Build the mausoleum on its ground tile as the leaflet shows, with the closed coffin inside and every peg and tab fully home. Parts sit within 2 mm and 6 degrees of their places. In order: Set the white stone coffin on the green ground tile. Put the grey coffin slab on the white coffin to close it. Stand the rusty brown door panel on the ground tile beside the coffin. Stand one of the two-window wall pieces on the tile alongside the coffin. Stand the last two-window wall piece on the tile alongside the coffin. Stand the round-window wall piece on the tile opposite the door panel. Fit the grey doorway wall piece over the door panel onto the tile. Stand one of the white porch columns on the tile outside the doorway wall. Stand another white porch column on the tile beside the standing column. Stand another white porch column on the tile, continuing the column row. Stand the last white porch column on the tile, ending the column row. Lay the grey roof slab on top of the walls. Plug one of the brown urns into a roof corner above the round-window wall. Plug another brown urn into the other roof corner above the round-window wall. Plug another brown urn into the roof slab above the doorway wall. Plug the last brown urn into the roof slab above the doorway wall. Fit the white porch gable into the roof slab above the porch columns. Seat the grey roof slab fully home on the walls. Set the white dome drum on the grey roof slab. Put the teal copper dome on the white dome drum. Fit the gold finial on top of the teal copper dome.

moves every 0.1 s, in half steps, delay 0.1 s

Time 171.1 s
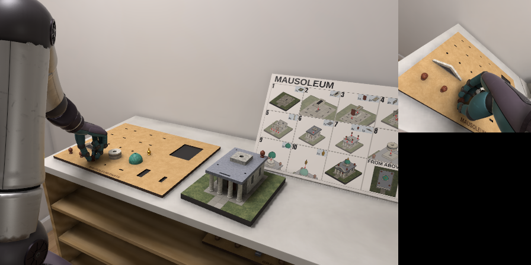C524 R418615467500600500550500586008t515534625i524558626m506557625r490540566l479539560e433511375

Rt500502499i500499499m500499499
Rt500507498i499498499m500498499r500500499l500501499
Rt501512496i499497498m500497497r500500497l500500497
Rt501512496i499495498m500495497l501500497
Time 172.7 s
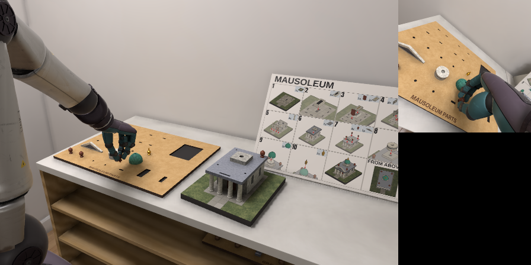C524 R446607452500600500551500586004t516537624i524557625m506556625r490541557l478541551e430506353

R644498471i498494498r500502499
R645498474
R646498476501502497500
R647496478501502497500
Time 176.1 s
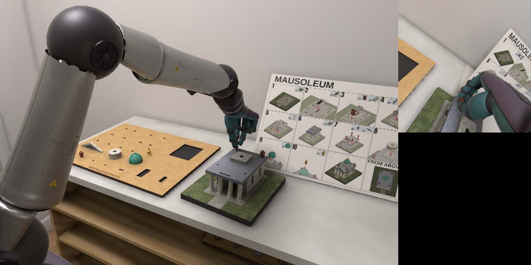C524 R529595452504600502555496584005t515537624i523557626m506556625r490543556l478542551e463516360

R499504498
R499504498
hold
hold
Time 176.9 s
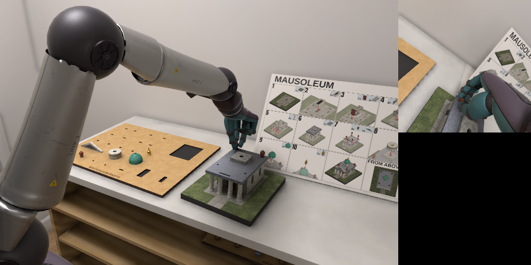C524 R529597452504600503555495583004t515536624i524556625m506555625r490543556l478542551e463516360

R499502498
R499504498
hold
hold
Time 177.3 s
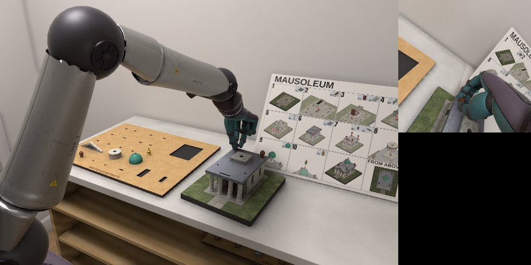C524 R529597452504600503555495583004t515536624i524556625m506555625r490543556l478542551e463516360

hold
hold
Rt501505499i499497499m500498499
Rt501500500i500500501m500499500
Rt500498500i500502500m500502500
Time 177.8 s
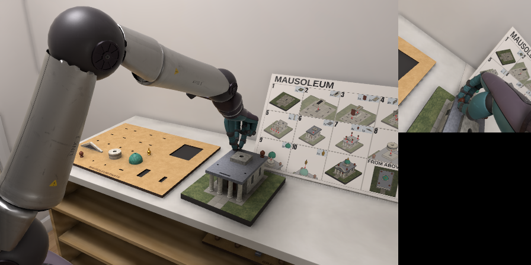C524 R529597452504600503555495583006t515536624i524557626m506555625r490543556l478542551e463516360

Rt500496500i500504500m500505500
Rt500493500i500508500m500510500r500499502l500499501
Ri500507500m500509500r500497503l501497503
Rr500498506l500498505
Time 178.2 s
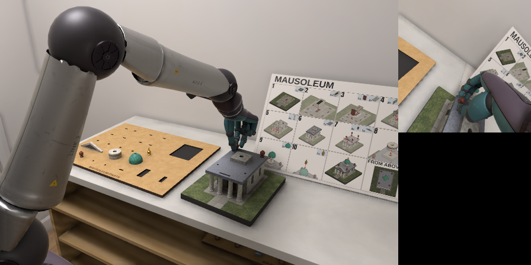C524 R529597452504600503555495583018t515530624i524563626m506563625r490542557l478541552e463516360

Rm501501500r500499504l500499503
Rl500500502
Rr500500502l501500502
R499486498
R497466499r500500502
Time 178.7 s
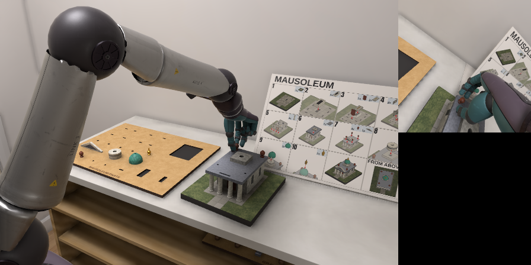C524 R529597452504600503555495583023t515528624i524566625m506566625r490540562l478539556e463516360

R487450501r500500502l500500502
R469446504r500500502
R441456509r500500502l500500502
R405476516499500503500
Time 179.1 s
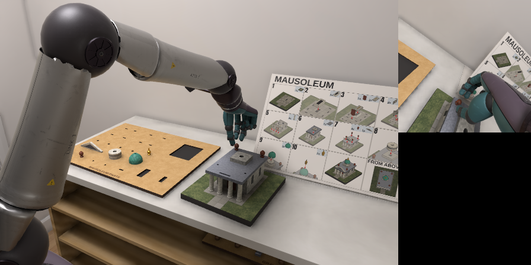C524 R526591453504600503555495583023t515528624i524566625m507566625r490540565l479539559e459514359

R377494521499498503500
R358508524
R353514526
R350518525498498501500
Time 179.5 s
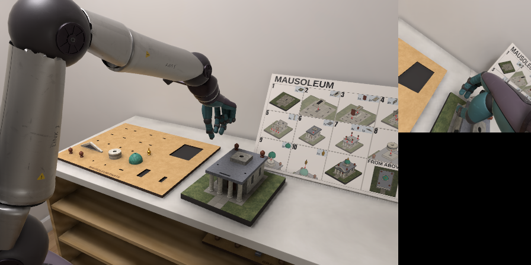C524 R511589456504600502554496584023t515528624i524566625m507566625r490540566l479539560e451511359

R348518526
R348518526499498503500
R348518526499498503500
R348518526
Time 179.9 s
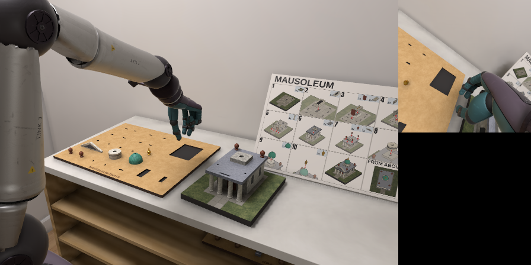C524 R484593460503600502554497584023t515528624i524566625m507566625r490540566l479539560e439508358

R348518526499498503500
R348518524
R348516526501496502500e488502514
R348518526
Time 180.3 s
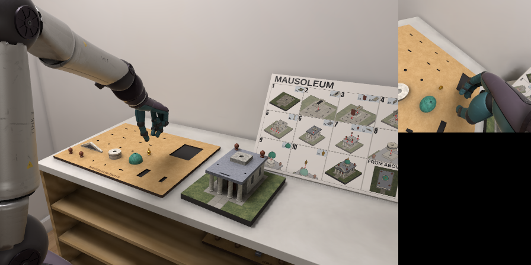C524 R460596464502600501553498585023t515528624i524566625m507566625r490540566l479539560e434507359

R348518526
R348518526499498503500
R348518526
R348518526499498503500
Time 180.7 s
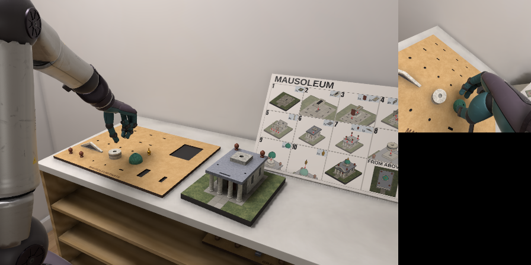C524 R436599469501600501551499586023t515528624i524566625m507566625r490540566l479539560e433509365

R356522523499498503500
R366530521
R392538517
R427546511
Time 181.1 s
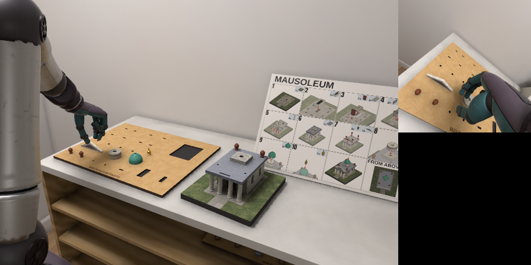C524 R416602472501600500551500586023t515528624i524566625m507566625r490540566l479539560e431510372

R461540505
R485526500
hold
hold
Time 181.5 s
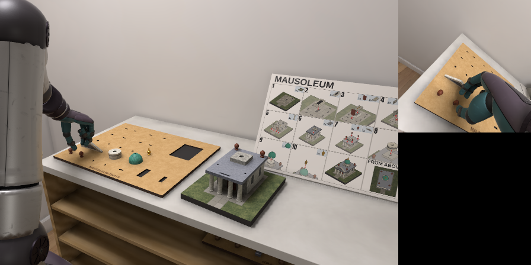C524 R406608474500600500551500586023t515528624i524566625m507566625r490540566l479539560e429513379

hold
hold
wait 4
R504512498500498500500
R504524498
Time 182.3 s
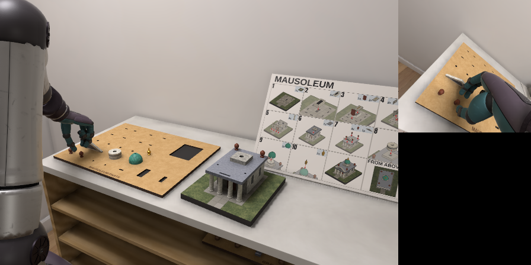C524 R406609474500600500551500586023t515528624i524566625m507566625r490540566l479539560e429513379

R504534498
R501532497
R500522496
hold
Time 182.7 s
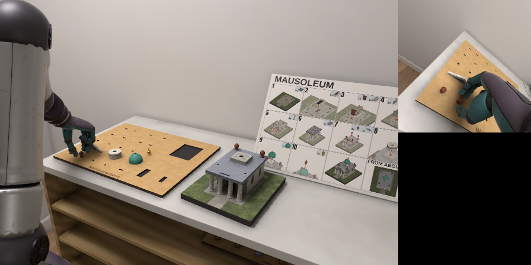C524 R407614474500600500550500587023t515528624i524566625m507566625r490540566l479539560e429514381

R501504497
hold
hold
hold
Rt500505500i500495500m500495500
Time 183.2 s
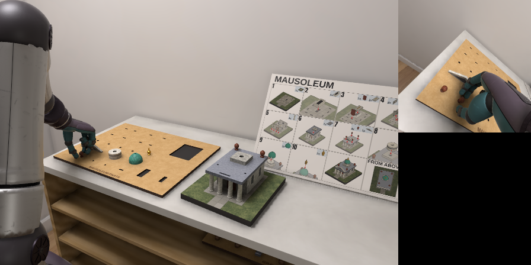C524 R407615474500600500550500587023t515528624i524566625m507566625r490540566l479539560e429514382

hold
Ri500495500m500495500
Rt500504500i500495500m500495500
Rt500504500i500495500m500495500
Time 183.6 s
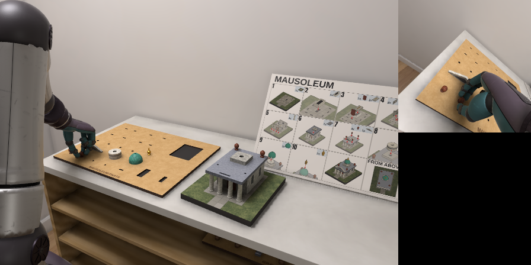C524 R407615474500600500550500587013t515533624i524560625m507560625r490540566l479539560e429514382

Rt500504500i500495500m500495500
Rt500499500i500494500m500494500
Rt500502499i499498499m500498499
Rt501508498i499497498m499498498r500500499l500500499
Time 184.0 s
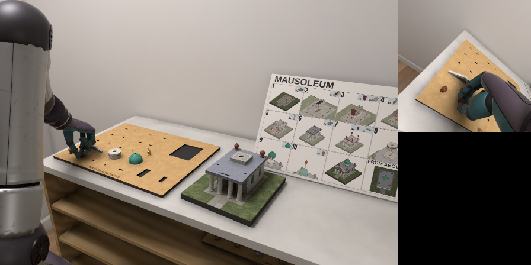C524 R407615474500600500550500587007t515533625i525555626m507555626r490540566l479539560e429514382

Rt501511497r500500497l501500497
Ri499497499
R501488497i499495499m500496499r500500497l501501497
R502478495t500507498i498494498m500496498r500500497l501500497
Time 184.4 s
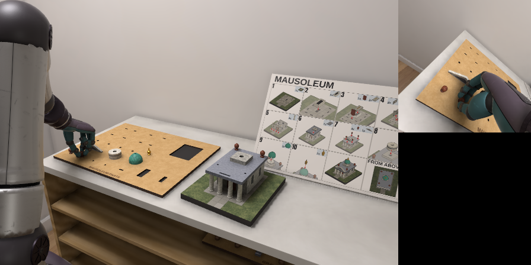C524 R407615474500600500550500587005t515537624i524557626m506556625r490540563l479539557e429514382

R514468486l500500498
R531466470r500500497l500500498
R560472447500502500500t501508498l500500498
R585482428m500497499r500501497l500501498
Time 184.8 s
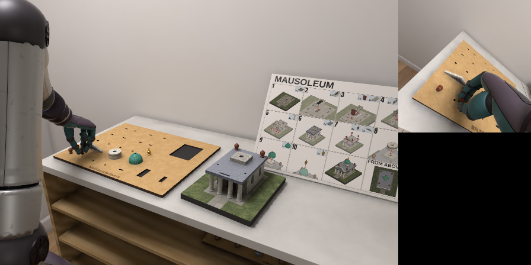C524 R409611471500600500550500587005t515536624i524556626m506555625r491540560l479539554e429512379

R607490419l500501498
R623496421502502499500
R632498428r499501499l500501499
R637498434
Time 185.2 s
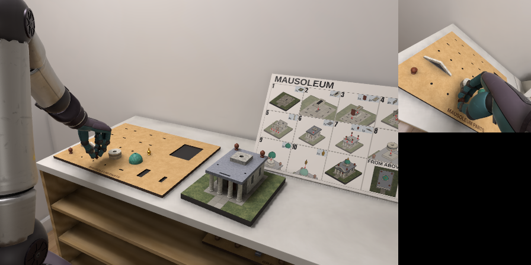C524 R428609459500600501551499586005t515536624i524556626m506555625r490541557l479541552e430508361

R641498439500502500500t500509497i499494498m500496498r499501499l500501499
R642498441t500510497r500501499
R643498443502504499500i499493498
R643498443r500501499
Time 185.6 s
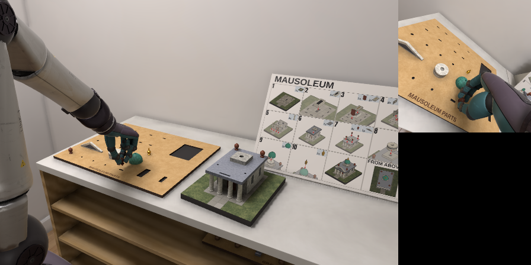C524 R448609451500600501551500586004t515536624i524556626m506555625r490542556l478542551e430507354

R643494443501502497500t501510497
R644490445501502497500
R642476445
R637462445501502497500
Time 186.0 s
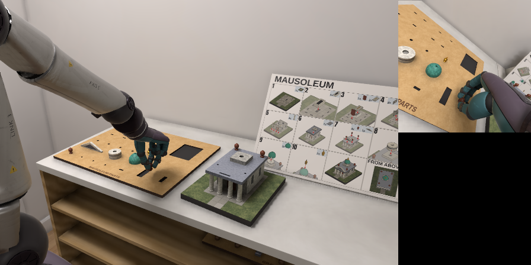C524 R470609443500600501553499585004t515536624i524556626m506555625r490543556l478542551e430506351

R631444446
R623428447
R618418451
R618416451501500497500
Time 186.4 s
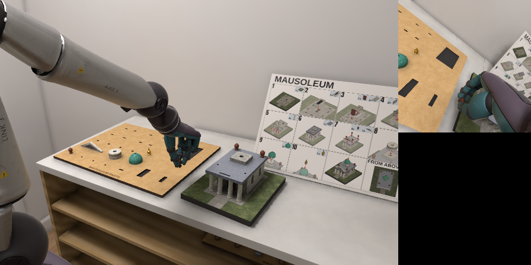C524 R493598434501600502554498584004t515536624i524556626m506555625r490543556l478542551e430506349

R622428449
R627442445502502499500
R632462443e558506509
R632482443500502500500
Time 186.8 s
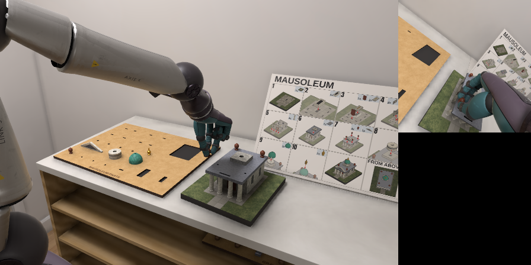C524 R513588426502600502554497584004t515536624i524556626m506555625r490543556l478542551e434507350

R616502450
R593520459
R558534474
R530540483
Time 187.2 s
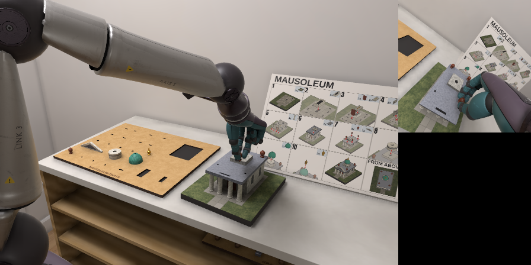C524 R528589420502600502555498584004t515536624i524556626m506555625r490543556l478542551e443508351

R510532494
hold
hold
hold
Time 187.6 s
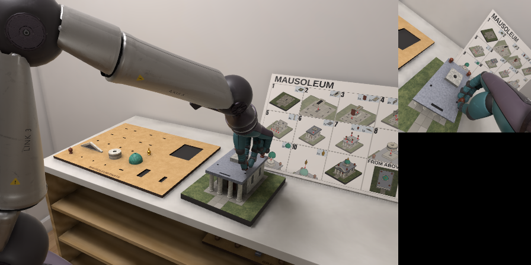C524 R531594419502600502555497584004t515536624i524556626m506555625r490543556l478542551e448509351

R499500498
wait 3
R497498499
hold
hold
R497502499
R497504499499500498500i498493497
R497508499
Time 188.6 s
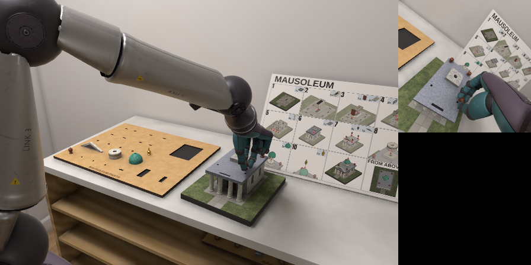C524 R531595419502600502555497584004t515536624i524556626m506555625r490543556l478542551e448509351

R497508499
R497508499
R499506498
R499506498
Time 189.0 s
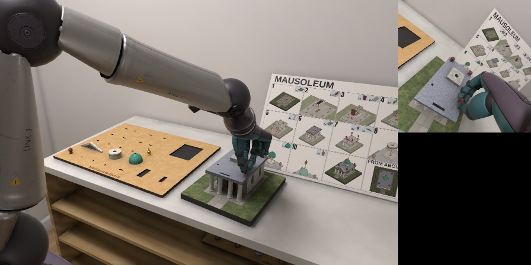C524 R531596419503600502555497584004t515536624i524556625m506555625r490543556l478542551e448509352

hold
hold
R499500498
R499500498
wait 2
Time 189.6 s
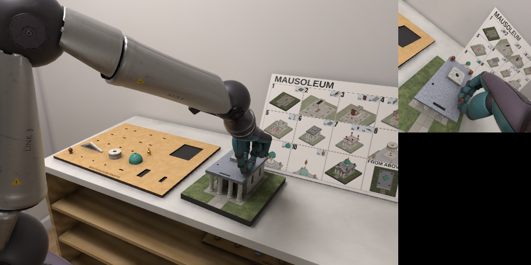C524 R531597419503600502555497584004t515536624i524556625m506555625r490543556l478542551e448509352

R499500498
R499502498
R499504498
hold
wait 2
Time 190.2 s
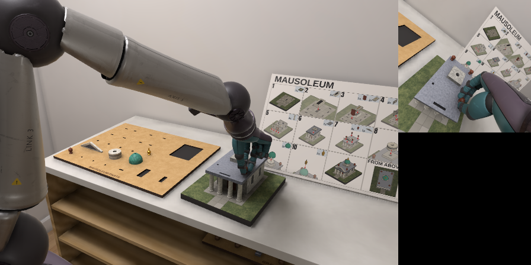C524 R531597419503600502555497584004t515536624i524556625m506555625r490543556l478542551e449509352

Rt501508498i499494498m500498499
Rt500503499i500498499m500499499
Rt500499500i500501500m500501500
Rt500497500i500503500m500503500
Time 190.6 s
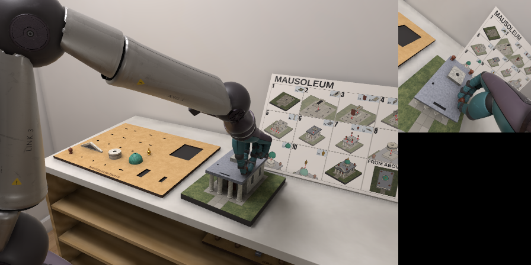C524 R531597419503600502555497584005t515536624i524556625m506556625r490543556l478542551e449509352

Rt500495500i500505500m500505500
Rt500491500i500510500m500510500r500498504l500499504
Rt500495500i499507500m500508500r500499504l500499503
Rm500504500r500498507l501498505
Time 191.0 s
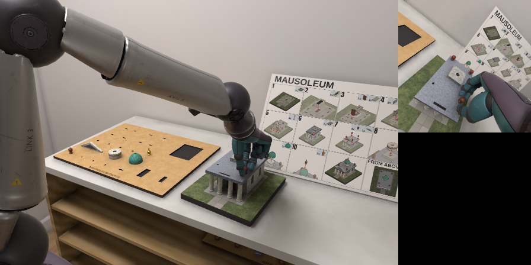C524 R531597419503600502555497584020t514529624i524564626m506564625r490542558l478541553e449509352

Rl500500503
Rr500500503l500500503
R497494499r500500502l500500502
R497476499r500500502
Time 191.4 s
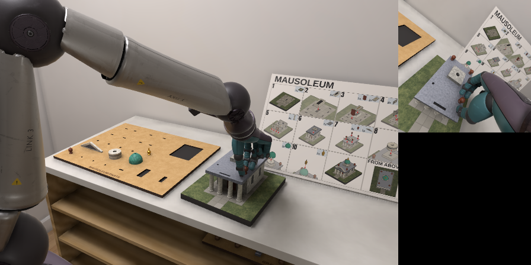C524 R531597419503600502555497584023t515528624i523566625m506566625r490541564l478540557e449509352

R496458500r500500502l501500501
R481448506l501500501
R461450516r500500501
R427464532l500499501
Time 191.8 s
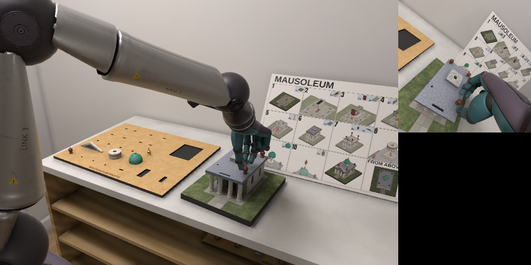C524 R529592420503600502555497584023t515528624i523566625m506566625r490541566l479540558e446509351

R398482547
R376500556501498502500
R365508560
R361514562
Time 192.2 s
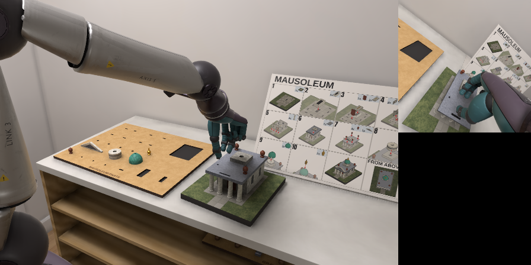C524 R514589427502600502555497584023t515528624i523566625m506566625r490540566l478539559e437507350

R359514563498498501500
R359516563
R359514563
R359516563501498502500
